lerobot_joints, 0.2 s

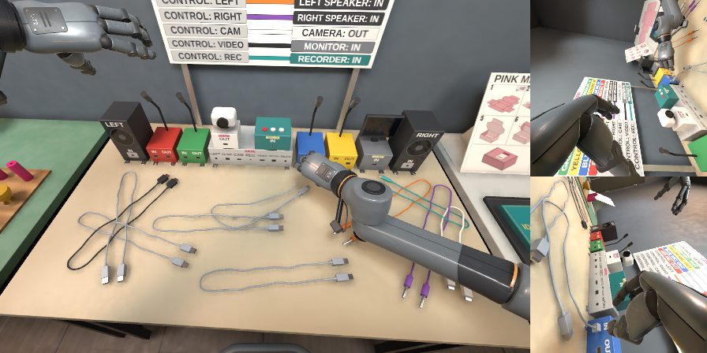R joints 16 59 -51 113 -30 -20 47, 575 -121 97, 73 -1 -68, 40 81 42, 12, tips 16 26 123, 25 66 125, 6 43 74, -13 40 66. L joints 17 72 13 124 93 -56 -49, 575 269 400, 73 -5 -68, -18 95 -26, 96, tips 17 13 122, 29 -106 123, 6 -107 125, -18 -107 121. Torso joints 629. Base. Head 0 50. Camera 127 0 599, 64 0 -77, 0 -100 0
{"right_j1.pos": 16.4, "right_j2.pos": 59.4, "right_j3.pos": -50.6, "right_j4.pos": 113.0, "right_j5.pos": -30.3, "right_j6.pos": -20.0, "right_j7.pos": 46.6, "right_grip.pos": 13, "right_thumb_x.pos": 16.5, "right_thumb_y.pos": 25.9, "right_thumb_z.pos": 123.4, "right_index_x.pos": 25.3, "right_index_y.pos": 66.3, "right_index_z.pos": 124.6, "right_middle_x.pos": 5.6, "right_middle_y.pos": 43.5, "right_middle_z.pos": 74.4, "right_ring_x.pos": -13.1, "right_ring_y.pos": 40.1, "right_ring_z.pos": 66.2, "left_j1.pos": 16.9, "left_j2.pos": 72.2, "left_j3.pos": 13.4, "left_j4.pos": 123.9, "left_j5.pos": 93.5, "left_j6.pos": -56.5, "left_j7.pos": -48.8, "left_grip.pos": 100, "left_thumb_x.pos": 16.9, "left_thumb_y.pos": 12.7, "left_thumb_z.pos": 121.9, "left_index_x.pos": 29.1, "left_index_y.pos": -106.0, "left_index_z.pos": 123.5, "left_middle_x.pos": 5.6, "left_middle_y.pos": -106.9, "left_middle_z.pos": 124.6, "left_ring_x.pos": -18.0, "left_ring_y.pos": -107.0, "left_ring_z.pos": 121.0, "t1.pos": 628.8, "forward.pos": 0.0, "left.pos": 0.0, "turn_left.pos": 0.0, "pan.pos": 0.0, "tilt.pos": 50.1}

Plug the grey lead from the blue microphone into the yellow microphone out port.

{"right_j1.pos": 10.3, "right_j2.pos": 51.9, "right_j3.pos": -47.7, "right_j4.pos": 113.8, "right_j5.pos": -36.7, "right_j6.pos": -29.5, "right_j7.pos": 48.0, "right_grip.pos": 13, "right_thumb_x.pos": 16.6, "right_thumb_y.pos": 25.9, "right_thumb_z.pos": 123.5, "right_index_x.pos": 25.0, "right_index_y.pos": 65.7, "right_index_z.pos": 124.8, "right_middle_x.pos": 5.6, "right_middle_y.pos": 43.3, "right_middle_z.pos": 74.5, "right_ring_x.pos": -13.2, "right_ring_y.pos": 40.2, "right_ring_z.pos": 66.3, "left_j1.pos": 16.9, "left_j2.pos": 72.2, "left_j3.pos": 13.4, "left_j4.pos": 123.9, "left_j5.pos": 93.5, "left_j6.pos": -56.5, "left_j7.pos": -48.8, "left_grip.pos": 100, "left_thumb_x.pos": 16.9, "left_thumb_y.pos": 12.7, "left_thumb_z.pos": 121.9, "left_index_x.pos": 29.1, "left_index_y.pos": -106.0, "left_index_z.pos": 123.5, "left_middle_x.pos": 5.6, "left_middle_y.pos": -106.9, "left_middle_z.pos": 124.6, "left_ring_x.pos": -18.0, "left_ring_y.pos": -107.0, "left_ring_z.pos": 121.0, "t1.pos": 628.9, "forward.pos": -0.1, "left.pos": 0.0, "turn_left.pos": 0.0, "pan.pos": 0.0, "tilt.pos": 50.1}
